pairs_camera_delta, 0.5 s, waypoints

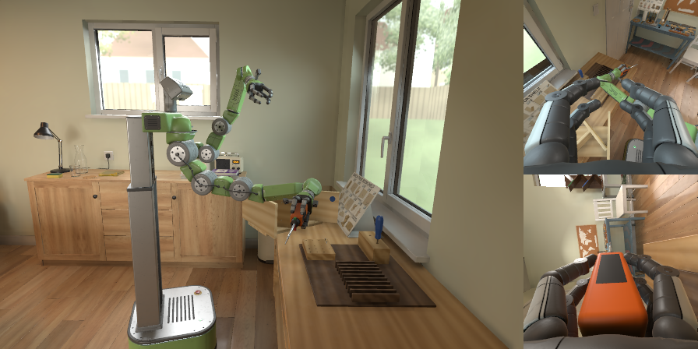R 130 157 1096, -33 38 -87, 7 92 38, 35, tips 18 -25 145, 18 25 145, -18 26 146, -18 -24 145. L 12 -367 1464, 42 68 -60, -86 9 -50, 30, tips 18 22 147, 18 -23 147, -18 -23 146, -18 23 146. Base. Camera 1362, 1 -98 -20

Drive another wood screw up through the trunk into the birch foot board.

R: position x=-20 y=-16 z=-10 rotation rx=-15.4 ry=+0.8 rz=+2.2 grip=-15 thumb thumb_x=-1 thumb_y=+35 thumb_z=-17 index index_x=+3 index_y=-51 index_z=-33 middle middle_x=+4 middle_y=-51 middle_z=-31 ring ring_x=+3 ring_y=+50 ring_z=-32 | L: position x=+0 y=+0 z=+0 rotation rx=+0.4 ry=-0.2 rz=+0.6 grip=+1 thumb thumb_x=+0 thumb_y=+0 thumb_z=+0 index index_x=+0 index_y=-1 index_z=+0 middle middle_x=+0 middle_y=-1 middle_z=+1 ring ring_x=+0 ring_y=-1 ring_z=+0 | base forward=+0 left=+0 turn_left=+0.0
